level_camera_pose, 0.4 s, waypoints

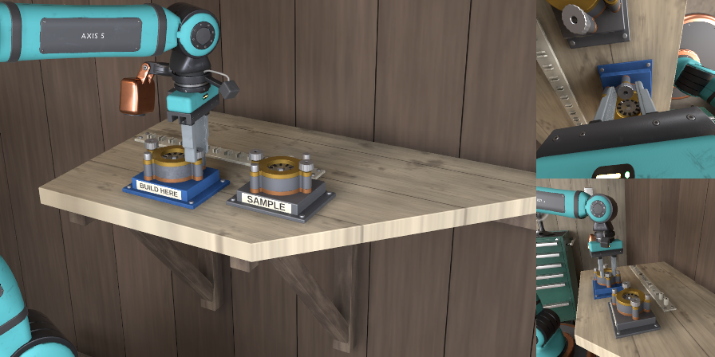R -141 626 1489, 0 100 0, -40 0 -92, 34. Camera 712, -1 42 91, 100 2 0
R465656622500600500460500408034

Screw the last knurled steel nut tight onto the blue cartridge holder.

R465656622500600500460500408013
